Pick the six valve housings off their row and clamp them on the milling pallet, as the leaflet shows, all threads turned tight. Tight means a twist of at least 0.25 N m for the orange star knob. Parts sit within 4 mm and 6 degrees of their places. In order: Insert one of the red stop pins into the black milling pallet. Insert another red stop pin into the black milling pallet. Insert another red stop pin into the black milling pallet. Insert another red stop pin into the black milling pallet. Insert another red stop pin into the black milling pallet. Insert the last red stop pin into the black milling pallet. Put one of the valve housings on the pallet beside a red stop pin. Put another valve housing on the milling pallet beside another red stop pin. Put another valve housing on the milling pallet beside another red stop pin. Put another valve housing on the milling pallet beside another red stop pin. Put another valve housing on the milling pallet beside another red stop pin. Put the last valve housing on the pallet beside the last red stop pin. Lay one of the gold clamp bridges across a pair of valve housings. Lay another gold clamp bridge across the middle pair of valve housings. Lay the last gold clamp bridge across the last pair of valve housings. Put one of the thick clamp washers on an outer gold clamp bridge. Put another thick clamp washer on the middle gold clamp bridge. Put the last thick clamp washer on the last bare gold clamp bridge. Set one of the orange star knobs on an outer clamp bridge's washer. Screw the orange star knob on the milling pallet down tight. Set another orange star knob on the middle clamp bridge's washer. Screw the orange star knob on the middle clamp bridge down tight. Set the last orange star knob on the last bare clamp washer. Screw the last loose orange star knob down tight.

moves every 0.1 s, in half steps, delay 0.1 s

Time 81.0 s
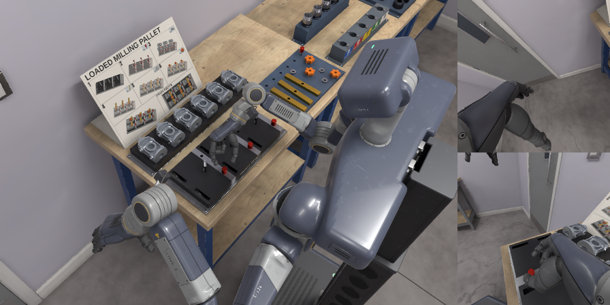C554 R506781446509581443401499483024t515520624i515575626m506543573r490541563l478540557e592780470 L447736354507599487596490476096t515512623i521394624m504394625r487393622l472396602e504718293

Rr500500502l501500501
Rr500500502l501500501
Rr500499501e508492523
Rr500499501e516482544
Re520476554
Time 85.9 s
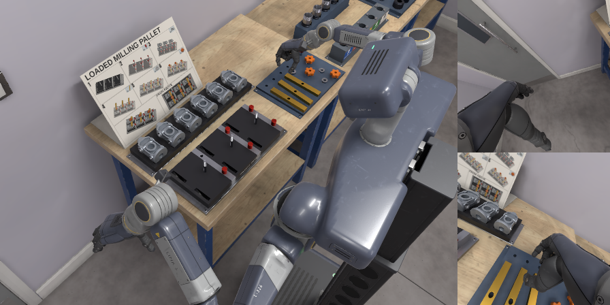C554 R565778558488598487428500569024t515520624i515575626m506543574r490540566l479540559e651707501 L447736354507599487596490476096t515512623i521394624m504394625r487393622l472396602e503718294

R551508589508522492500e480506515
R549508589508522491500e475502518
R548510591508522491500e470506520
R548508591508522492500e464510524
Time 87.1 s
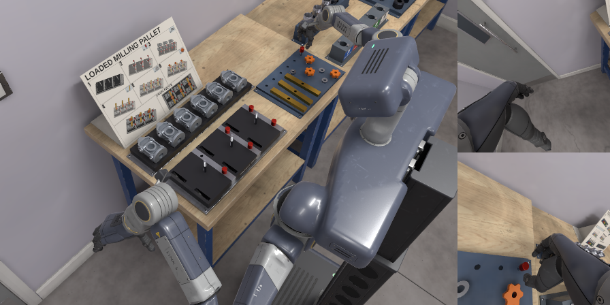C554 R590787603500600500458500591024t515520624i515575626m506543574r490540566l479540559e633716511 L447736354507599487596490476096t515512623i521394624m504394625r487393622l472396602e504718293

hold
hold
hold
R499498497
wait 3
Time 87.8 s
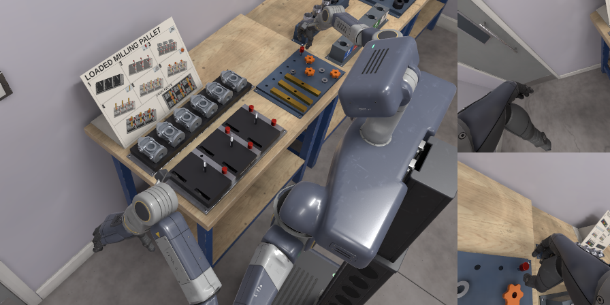C554 R589787603500600500458500591024t515520624i515575626m506543574r490540566l479540559e633716511 L447736354507599487596490476096t515512623i521394624m504394625r487393622l472396602e504718293

R500508496t500505500i500494500
R500518496
R502526496i500494500
R501528498t500504500i500494500
R501524498i500494500e490508502
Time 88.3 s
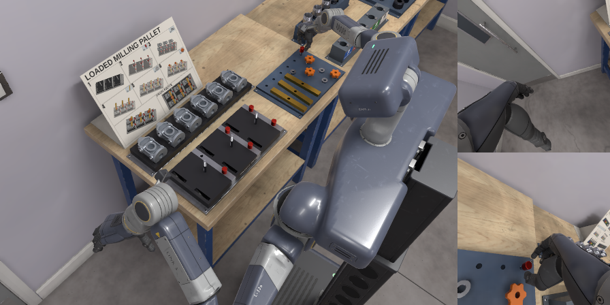C554 R589791603500600500458500591017t515524624i515569626m506543574r490540566l479540559e633719511 L447736354507599487596490476096t515512623i521394624m504394625r487393622l472396602e504718293

R501516498t500504500i500494500e489502504
Rt500504500i500493500e495504502
Rt500504500i500493500
Rt500504500i501493500
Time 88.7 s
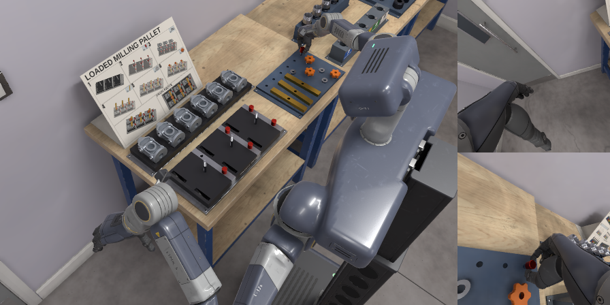C554 R589795603500600500458500591009t515528624i515562626m506543574r490540566l479540559e631720512 L447736354507599487596490476096t515512623i521394624m504394625r487393622l472396602e504718293

R501498498t500503499i501495498
Rt501509497i502490496m500500498r500500498l500500499
Rt501515496i502486494m500500497r500500497l500500497
Rt501515496m500500497r500500497
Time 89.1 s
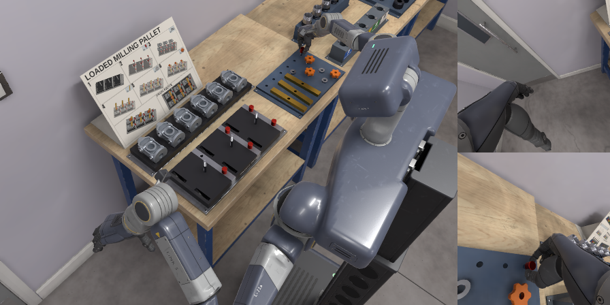C554 R589795603500600500458500591008t515529624i516559626m506543574r490540566l479540559e631720512 L447736354507599487596490476096t515512623i521394624m504394625r487393622l472396602e504718293

Rt501515496i502486495m500500497r500500497l501501498
R502494496t502515496m500500497r500500497l501501498
R502482496m500500497r500500497l501501498
R498466495
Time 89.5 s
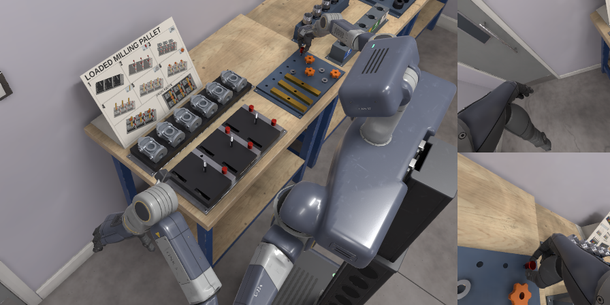C554 R589795603500600500458500591007t515530624i516558625m506544570r490540562l479540555e632720512 L447736354507599487596490476096t515512623i521394624m504394625r487393622l472396602e504718293

R483454473500498500500m500500497r500501497l500500498
R466454448500496500500
R450464428500494500500m500500497r500501497l500500498e524436489
R443476416500492500500e511436494
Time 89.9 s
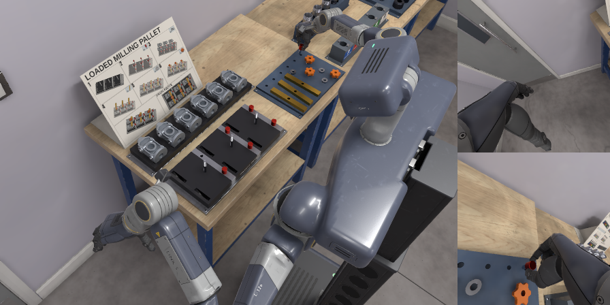C554 R585786598500600500456500590006t515530624i516558626m506544567r490541558l479541553e636712510 L447736354507599487596490476096t515512623i521394624m504394625r487393622l472396602e504718293

R439484410498492499500m500500497r499501498l500501498e503438493
R437486409498492499500e494440493
R439486410500492500500e485442495
R439486410499492502500e488462497
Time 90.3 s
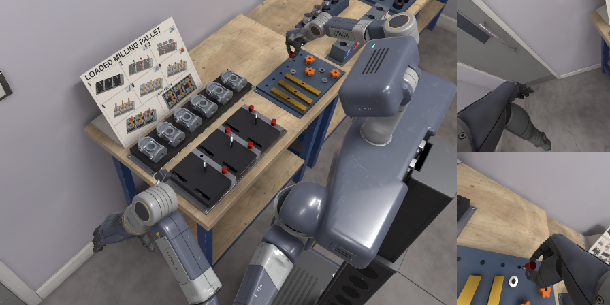C554 R572782579501600500451500587007t515530624i516558626m507544563r490542556l478542551e638698508 L447736354507599487596490476096t515512623i521394624m504394625r487393622l472396602e504718293

R437486409497494501500e494486499
R438488412497494501500e497506503
R438490412500492500500e493512506
R438490412500492500500e485506509
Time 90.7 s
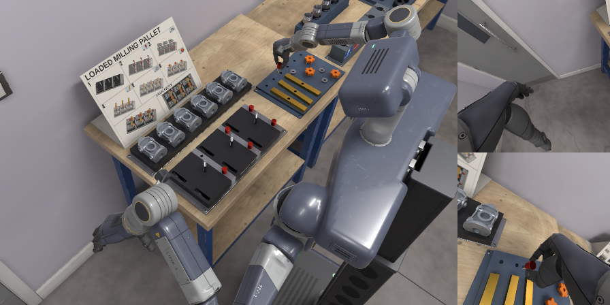C554 R558780560500600500446500584006t515530624i516558626m507544563r490542556l478542551e636693508 L447736354507599487596490476096t515512623i521394624m504394625r487393622l472396602e504718293

R438490412500492500500e468498512
R439490410500492500500e461496514
R439490410498492499500e464516517
R438488412497492501500e463532519
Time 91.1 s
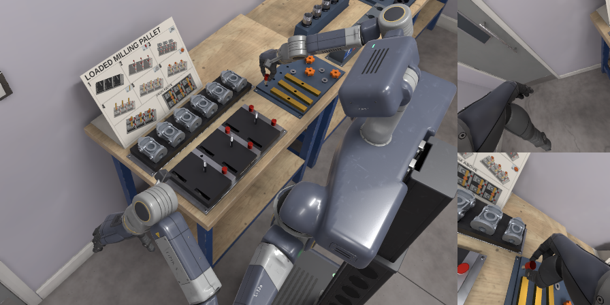C554 R544778541500600501441500581006t515530624i516558626m507544563r490542556l478542551e631693510 L447736354507599487596490476096t515512623i521394624m504394625r487393622l472396602e504718293

R438490412499492502500e448526519
R439492410500492500500e436512518
R439492410500492500500e424508515
R438494412500492500500e416510512
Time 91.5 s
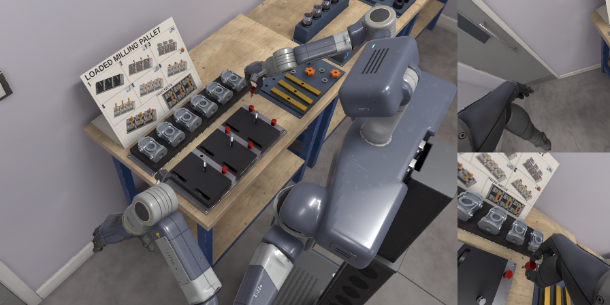C554 R530776521500600500437500577006t515530624i516558626m507544563r490542556l478542551e620698514 L447736354507599487596490476096t515512623i521394624m504394625r487393622l472396602e504718293

R438496412498492499500t503515495m500501500r500501500e412510508
R439498410498492499500e408510502
R439500410500492500500e404512495
R440500413500492500500e404516489
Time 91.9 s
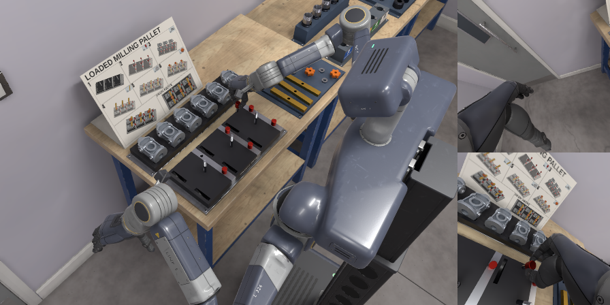C554 R516775502501600500432501573007t515530624i516559626m507545563r490542556l478542551e601700516 L447736354507599487596490476096t515512623i521394624m504394625r487393622l472396602e504718293

R440504413499492502500e400516479
R440508413499492502500e403516473
R440510413500492500500e400520463
R440512413500492500500e408522460
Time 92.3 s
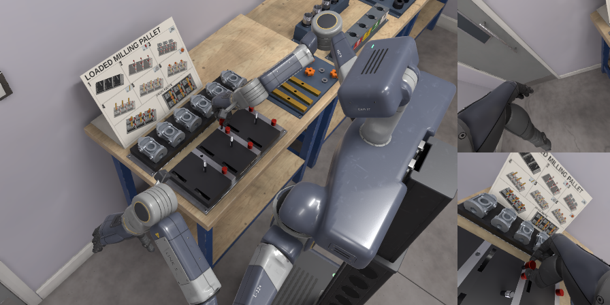C554 R501776483500600500428500569007t515530624i516559626m507545563r490542556l478542551e580703512 L447736354507599487596490476096t515512623i521394624m504394625r487393622l472396602e504718293

R444512419499492502500e417520455
R452514429499494502500e431516457
R469520452500496500500e450520465
R485526474e472520479
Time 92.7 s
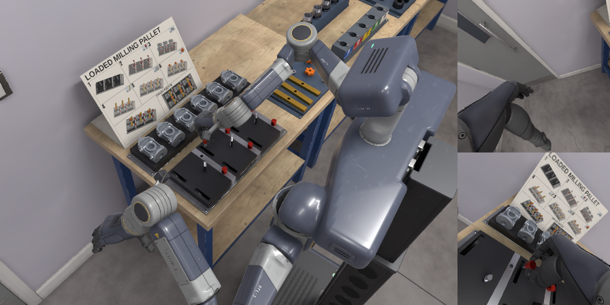C554 R488780465500600500424500565007t515530624i516559626m507545563r490543556l478542551e562707503 L447736354507599487596490476096t515512623i521394624m504394625r487393622l472396602e504718293

R497516492e489514491
Re498510499
hold
hold
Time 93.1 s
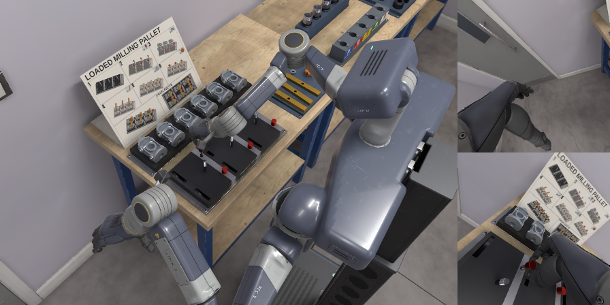C554 R486783462501600500424501565007t515530624i516559626m507545563r490543556l478542551e558710500 L447736354507599487596490476096t515512623i521394624m504394625r487393622l472396602e504718293

R503500499
hold
R501502503
R500506504496500498500
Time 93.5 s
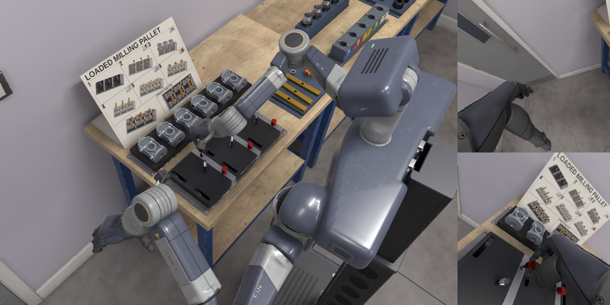C554 R486783462501600500424501565007t515530624i516559626m507545563r490543556l478542551e558710500 L447736354507599487596490476096t515512623i521394624m504394625r487393622l472396602e504718293

R499510506495500496500
R502512505495500496500
R503512503
R502512501
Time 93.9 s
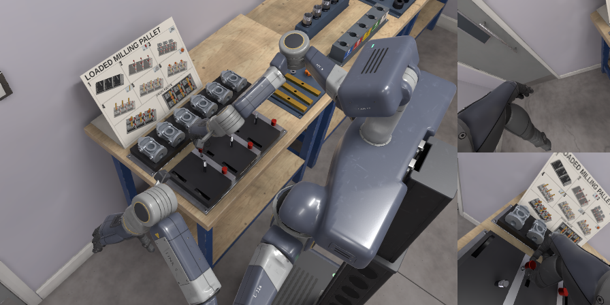C554 R486786462503600497424504565007t515530624i516559626m507545563r490543556l478542551e559712501 L447736354507599487596490476096t515512623i521394624m504394625r487393622l472396602e504718293

R502508501
hold
hold
hold
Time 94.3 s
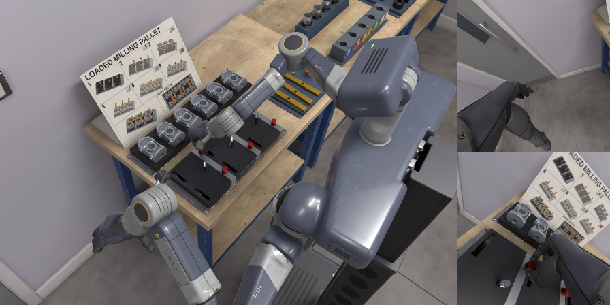C554 R486788463503600497424505565007t515530624i516559626m507545563r490543556l478542551e559713501 L447736354507599487596490476096t515512623i521394624m504394625r487393622l472396602e504718293

hold
hold
R504498502
hold
R504498502
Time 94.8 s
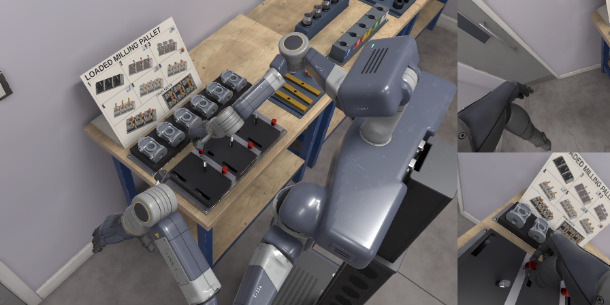C554 R486788463503600497424505565007t515530624i516559626m507545563r490543556l478542551e559713501 L447736354507599487596490476096t515512623i521394624m504394625r487393622l472396602e504718293

hold
hold
R504512502e495502496
R504522502e495508496
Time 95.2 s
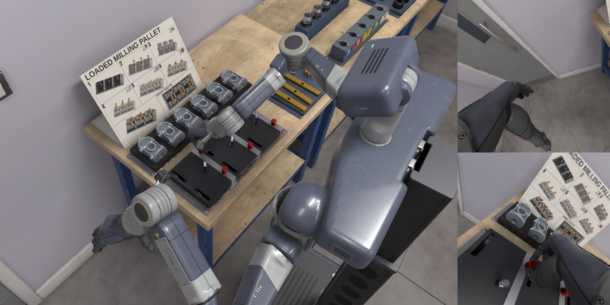C554 R486788463503600497424505565007t515530624i516559626m507545563r490543556l478542551e559713501 L447736354507599487596490476096t515512623i521394624m504394625r487393622l472396602e504718293

R502524501e495512496
R503520499
R503512499
hold
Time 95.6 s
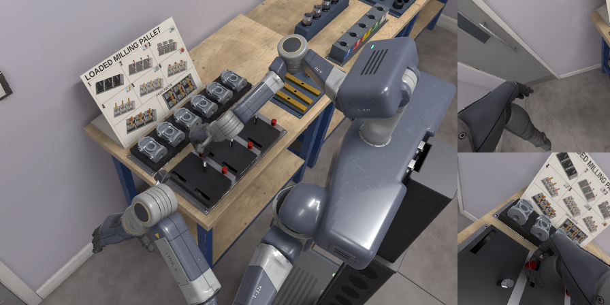C554 R486793463503600497424505565007t516530624i516559626m507545563r490543556l478542551e558715500 L447736354507599487596490476096t515512623i521394624m504394625r487393622l472396602e504718293

hold
Rt501511497i502489496
Rt500504499i500496499
Rt500499500i500501500
R504498502t500498500i500502500
R504488502t500497500i499503500
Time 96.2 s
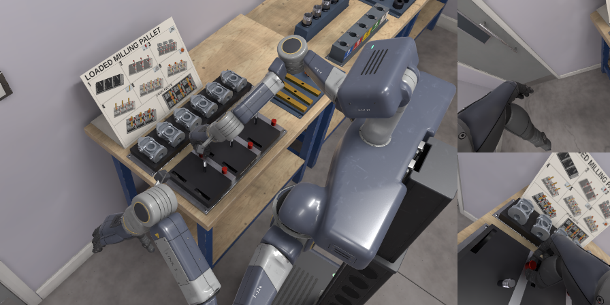C554 R486793463503600497424505565009t515529624i516560626m507545563r490543556l478542551e558715500 L447736354507599487596490476096t515512623i521394624m504394625r487393622l472396602e504718293

R502474501t500496500i499504500
R502466501t500489500i500514499m500498503r500500503l500498504
R504468500t500492500i500512499m500497505r500499504l500499503
R504480502t500496501i500508500m500499507r500498507l501498505
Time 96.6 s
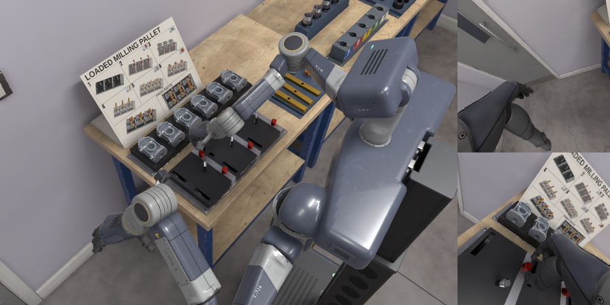C554 R486788463503600497424504565021t515521624i515570625m507543565r490542558l478540553e559713501 L447736354507599487596490476096t515512623i521394624m504394625r487393622l472396602e504718293

R502494501m500500506r500499504l501499503
Rt500501500m500501506r500500503l500500502
Rr500500502l500500502
hold
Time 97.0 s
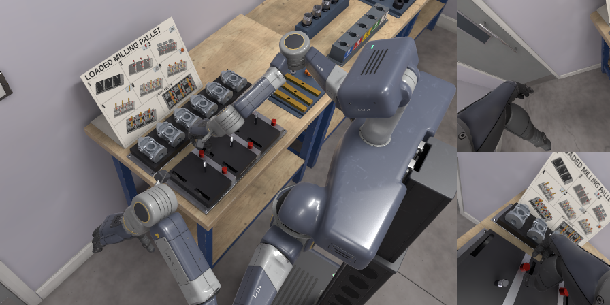C554 R486786463503600497424504565024t515520624i515574626m507543573r490541563l478540556e559712501 L447736354507599487596490476096t515512623i521394624m504394625r487393622l472396602e504718293

Rt500496501i501505501m499500505
Rt500487502i503515502m498505523r500499501l500500501
Rt500477500i504521500m498527543
Rt500474498i504523498m501552544r500500502l501500501
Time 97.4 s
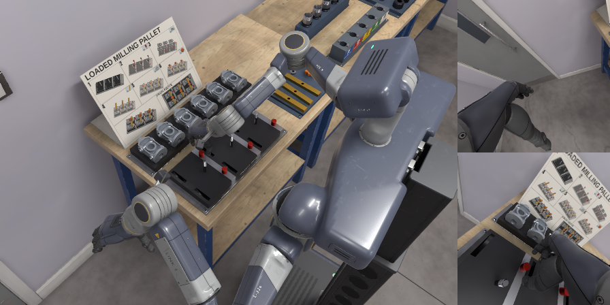C554 R486786463503600497424505565039t515511626i517586627m504544590r490540565l478539558e559712501 L447736354507599487596490476096t515512623i521394624m504394625r487393622l472396602e504718293

Rt500481497i504515497m502551525r500500501l501500501
Ri504509498m501536506
Rm500517499
hold
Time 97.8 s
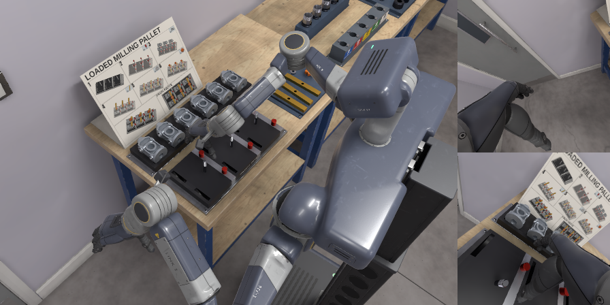C554 R486786463503600497424505565096t515488623i523606624m507602626r490540566l479539559e559712501 L447736354507599487596490476096t515512623i521394624m504394625r487393622l472396602e504718293

Ri501500500m500503500
R502498501500498500500t500508501i501496501m500495500
R496494500503492499500t500509501i500488501m500487500
R488488503503486499500t500508501i500487501m500488500e494488498
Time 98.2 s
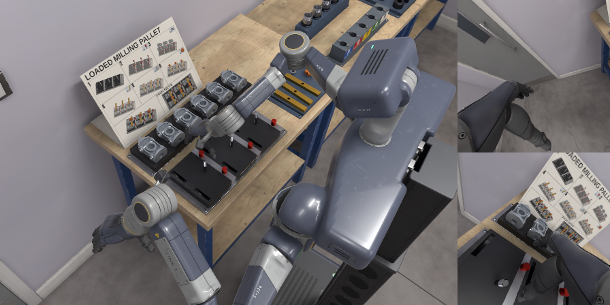C554 R486786463504600497423505563095t515493624i524603625m506603625r490540566l479539559e559712501 L447736354507599487596490476096t515512623i521394624m504394625r487393622l472396602e504718293

R479484504505476498500t500506500i500495500m500495500e495482496
R472482503506470496500m500499500e495484496
R471480503508466497500t500506501i500499500m500497500e495488496
R468480504507464499500t500502500i500497500m500497500e497486497
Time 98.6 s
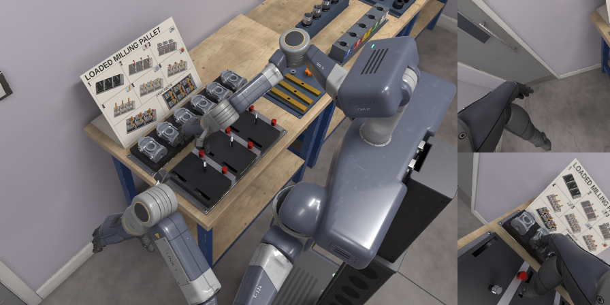C554 R480783464506600502412504548079t515500624i524594626m506594625r490540566l479539559e558709500 L447736354507599487596490476096t515512623i521394624m504394625r487393622l472396602e504718293

R468482504507464499500t500506500i500498500
R468484504507464499500t500500499i500499500
R468488504506464501500t500499500
R470492504508464501500
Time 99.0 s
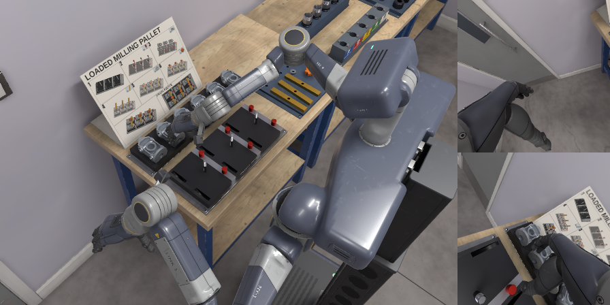C554 R472780465506599510403504522072t515504624i524592626m506591625r490540566l479539559e557707500 L447736354507599487596490476096t515512623i521394624m504394625r487393622l472396602e504718293

R471496503508464501500
R471498503508466501500e491502492
R470498504507464503500e493504495
R470496504507464503500
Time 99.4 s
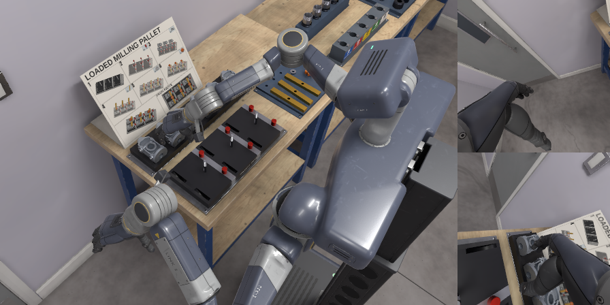C554 R465779466502599517400503496074t515503624i524592626m506591625r490540566l479539559e556708498 L447736354507599487596490476096t515512623i521394624m504394625r487393622l472396602e504718293

R472498505507464503500
R470502504507464503500
R470500504507464505500
R471502503507464505500
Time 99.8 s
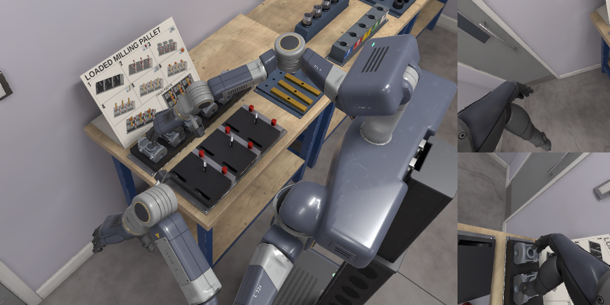C554 R457779467495597522405502469074t515503624i524592626m506591625r490540566l479539559e554711497 L447736354507599487596490475096t515512623i521394624m504394625r487393622l472396602e504718293

R472502505507464505500
R472504505507464505500
R472506505508462508500
R472510505508464508500
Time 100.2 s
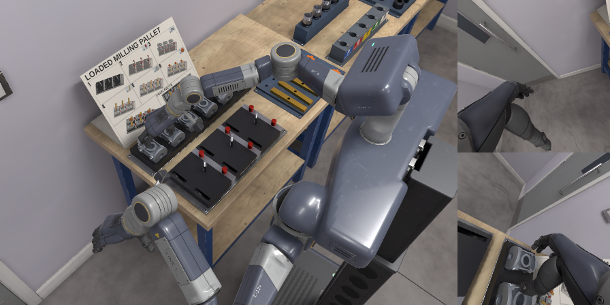C554 R450780468485596524417501444074t515503624i524592626m506591625r490540566l479539559e552717494 L447736354507599487596490476096t515512623i521394624m504394625r487393622l472396602e504717293

R473510506506466507500
R476512505504470506500
R485520504503478503500
R493526501503488503500
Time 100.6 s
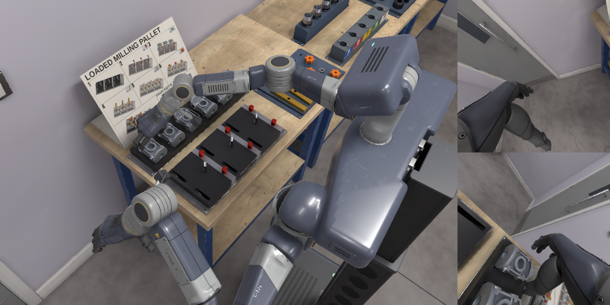C554 R443783469476594522432500426074t515503624i524592626m506591625r490540566l479539559e548724489 L447736354507599487596490476096t515512623i521394624m504394625r487393622l472396602e504717293

R500518500501494503500
hold
hold
hold
hold
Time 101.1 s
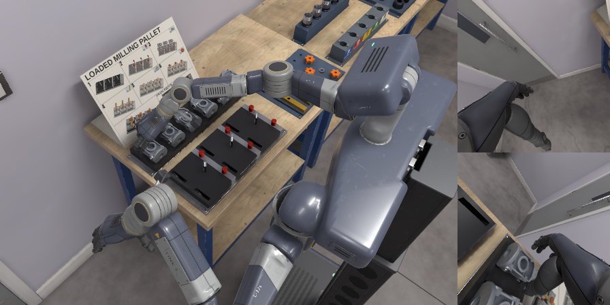C554 R442786469474594522435500424074t515503624i524592626m506591625r490540566l479539559e547728486 L447736354507599487596490476096t515512623i521394624m504394625r487393622l472396602e504717293

hold
R502508501t500505500i500496500m500495500
R502518501
R504526500i500496500m500495500
R504528502t500504500i500496500m500495500
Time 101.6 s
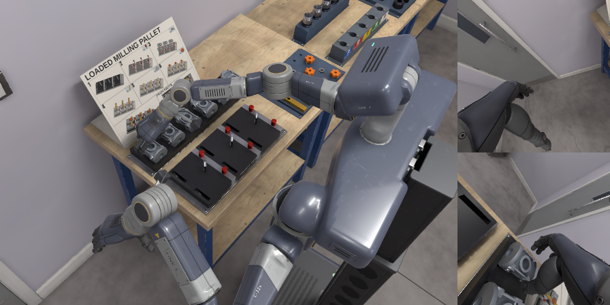C554 R442789469474594522435500424066t515507624i524588626m506587625r490540566l479539559e547729485 L447736354507599487596490476096t515512623i521394624m504394625r487393622l472396602e504717293

R504522502t500504500i500496500m500495500
R504514500t500504500i500495500m500495500
Rt500504500i500495500m501500500
R504502502t500504500i500495500m500501500
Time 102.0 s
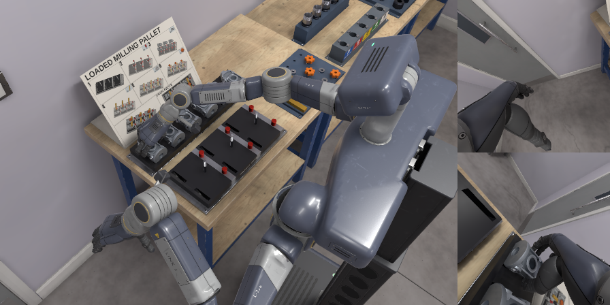C554 R442794469474594522435500424057t515511624i524583626m506582625r490540566l479539559e546731483 L447736354507599487596490476096t515512623i521394624m504394625r487393622l472396602e504717293

Rt500504500i500495500
Rt500504500i500500499
Rt500507500i500496500m500496500
Rt501523496i499488499m500488498r500500498l500500498
Rt503537489i498479497m500481495r500500497
